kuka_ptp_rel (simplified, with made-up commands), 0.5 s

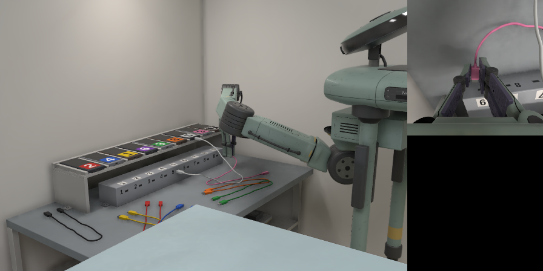R joints -36 111 88 87 -110 -93 -46, 769 -95 71, 1 0 -100, 10 100 0, 15. Torso joints 587. Base. Camera -376 1259 570, 67 -70 -23, -73 -69 -2

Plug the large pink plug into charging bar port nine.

PTP_REL {A1 1.75, A2 -0.36, A3 2.45, A4 -3.60, A5 0.65, A6 1.16, A7 -8.23}
GRIP(0.1)
